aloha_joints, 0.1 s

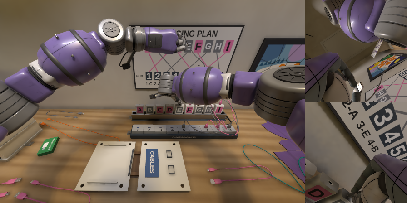R joints 130 18 -110 75 46 -80 72, 700 -148 117, 13 -44 -89, 95 -19 23, 0, tips 10 42 123, 16 55 126, 7 45 63, -10 43 56. L joints 122 27 -66 82 127 -33 -125, 639 -91 400, 79 -61 -5, 61 79 0, 4, tips 17 -33 107, 18 -59 108, 6 -45 63, -10 -43 57. Torso joints 342. Base. Head 0 33. Camera 198 0 443, 84 0 -54, 0 -100 0
[2.127, 0.465, -1.159, 1.425, 2.214, -0.568, -2.187, 0.04, 0.017, -0.033, 0.107, 0.018, -0.059, 0.108, 0.006, -0.045, 0.063, -0.010, -0.043, 0.057, 2.275, 0.321, -1.917, 1.308, 0.803, -1.404, 1.264, 0.00, 0.010, 0.042, 0.123, 0.016, 0.055, 0.126, 0.007, 0.045, 0.063, -0.010, 0.043, 0.056, 0.342, 0.000, 0.000, 0.000, -0.001, 0.571]

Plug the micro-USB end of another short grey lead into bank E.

[2.133, 0.460, -1.158, 1.417, 2.215, -0.573, -2.187, 0.00, 0.018, -0.038, 0.104, 0.019, -0.055, 0.106, 0.006, -0.045, 0.063, -0.010, -0.043, 0.057, 2.271, 0.274, -1.967, 1.268, 0.813, -1.446, 1.359, 0.00, 0.018, 0.069, 0.110, 0.022, 0.025, 0.110, 0.007, 0.045, 0.063, -0.010, 0.043, 0.055, 0.340, 0.000, 0.000, 0.000, -0.001, 0.571]
